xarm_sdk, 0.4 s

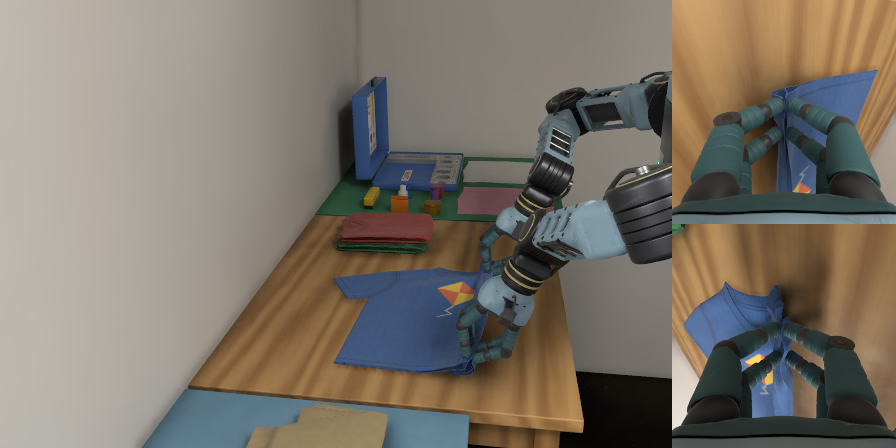R 396 -158 37, 45 -3 -89, -89 6 -46, 0, tips 18 -10 129, 19 6 128, -19 7 128, -19 -8 129. L 419 199 37, 45 -4 -89, 89 -6 45, 0, tips 19 9 129, 19 -7 128, -19 -8 129, -19 9 129. Base. Camera 397 1295 624, 20 -92 -33, -98 -21 -3
right.set_servo_cartesian([396.4, -158.4, 37.0, -152.9, 0.2, -93.9])
right.set_gripper_position(0)
right.move_thumb(18.1, -9.9, 128.8)
right.move_index(18.6, 6.2, 127.6)
right.move_middle(-18.6, 7.3, 128.2)
right.move_ring(-18.6, -8.4, 128.9)
left.set_servo_cartesian([419.1, 198.5, 36.8, 153.1, 0.2, 85.9])
left.set_gripper_position(0)
left.move_thumb(18.7, 9.5, 128.9)
left.move_index(18.6, -6.6, 128.1)
left.move_middle(-18.6, -8.2, 129.0)
left.move_ring(-18.6, 8.9, 129.4)
base.move(0.0, 0.0, 0.0)

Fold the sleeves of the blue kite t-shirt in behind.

right.set_servo_cartesian([369.2, -156.7, 26.4, -152.3, -0.1, -93.9])
right.move_thumb(18.2, 14.1, 113.8)
right.move_index(18.6, -26.0, 102.6)
right.move_middle(-18.6, -26.3, 101.9)
right.move_ring(-18.6, 27.0, 102.1)
left.set_servo_cartesian([392.2, 200.7, 25.9, 152.7, 0.0, 86.0])
left.move_thumb(18.6, -14.7, 113.7)
left.move_index(18.6, 26.9, 101.5)
left.move_middle(-18.6, 27.9, 100.4)
left.move_ring(-18.6, -28.3, 101.1)
